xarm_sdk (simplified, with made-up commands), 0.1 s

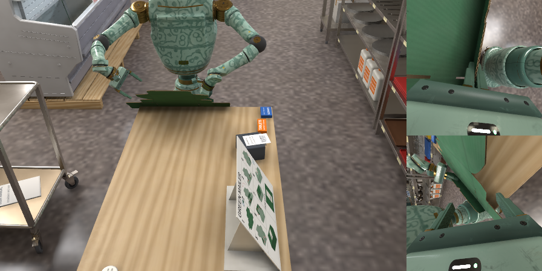R 534 -216 171, -19 68 -71, 62 -48 -62, 95. L 393 85 -1, -7 -54 -84, -100 1 7, 3. Base. Camera 2354 296 1176, -81 -7 -58, -6 100 -4
right.set_servo_cartesian([534.3, -216.1, 171.1, -138.9, -19.3, 36.6])
right.set_gripper_position(737)
left.set_servo_cartesian([392.9, 84.7, -0.7, 175.3, -32.5, -88.2])
left.set_gripper_position(21)
base.move(0.0, 0.0, 0.0)

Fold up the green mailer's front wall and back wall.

right.set_servo_cartesian([535.3, -216.2, 170.5, -138.8, -19.2, 36.6])
left.set_servo_cartesian([395.1, 85.3, -1.8, 181.2, -32.8, -91.4])
left.set_gripper_position(0)
base.move(0.1, -0.1, 0.0)
